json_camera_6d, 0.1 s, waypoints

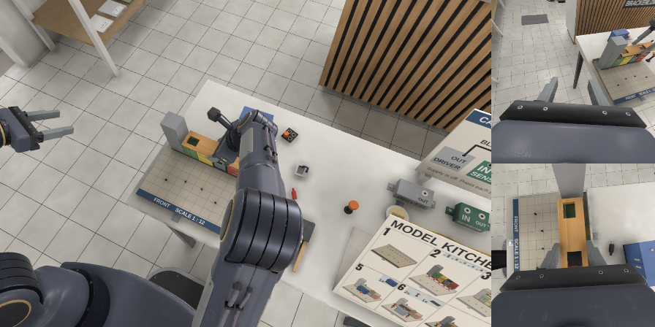R -80 -39 853, -48 16 86, 43 -82 39, 51. L -475 -107 774, 58 -28 76, 70 65 -30, 59. Base. Camera 1687, 0 -42 -91
{"right": {"position": [-0.080, -0.039, 0.853], "rotation": [-0.767, -0.552, -0.326, 0.425, -0.818, 0.386], "gripper": 0.051}, "left": {"position": [-0.475, -0.107, 0.774], "rotation": [0.412, -0.710, -0.571, 0.701, 0.647, -0.299], "gripper": 0.059}, "base": [0.000, 0.000, 0.000]}

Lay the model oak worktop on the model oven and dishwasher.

{"right": {"position": [-0.083, -0.038, 0.861], "rotation": [-0.764, -0.557, -0.327, 0.433, -0.817, 0.380], "gripper": 0.040}, "left": {"position": [-0.474, -0.107, 0.774], "rotation": [0.413, -0.710, -0.571, 0.701, 0.648, -0.299], "gripper": 0.059}, "base": [0.000, 0.000, 0.000]}
